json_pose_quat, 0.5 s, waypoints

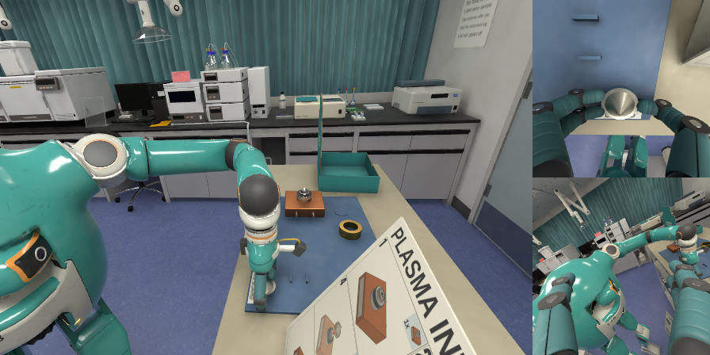R 370 -69 1218, -53 84 -9, 80 46 -39, 126, tips 0 -75 146, 12 74 147, -12 74 147. L 439 313 882, 0 -1 -100, 45 -89 1, 39, tips 0 28 129, 12 -28 130, -12 -29 130. Base. Camera 664 30 1327, -52 73 -44, 83 56 -5
{"right": {"position": [0.370, -0.069, 1.218], "rotation": [0.645, -0.478, -0.561, -0.201], "gripper": 0.126, "thumb": [0.000, -0.075, 0.146], "index": [0.012, 0.074, 0.147], "middle": [-0.012, 0.074, 0.147]}, "left": {"position": [0.439, 0.313, 0.882], "rotation": [0.005, 0.972, 0.233, -0.003], "gripper": 0.039, "thumb": [0.000, 0.028, 0.129], "index": [0.012, -0.028, 0.130], "middle": [-0.012, -0.029, 0.130]}, "base": [0.000, 0.000, 0.000]}

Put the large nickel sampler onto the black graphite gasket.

{"left": {"position": [0.416, 0.421, 0.928], "rotation": [0.004, 0.872, 0.490, -0.003], "gripper": 0.024, "thumb": [0.000, 0.024, 0.128], "index": [0.012, -0.025, 0.130], "middle": [-0.012, -0.026, 0.130]}}
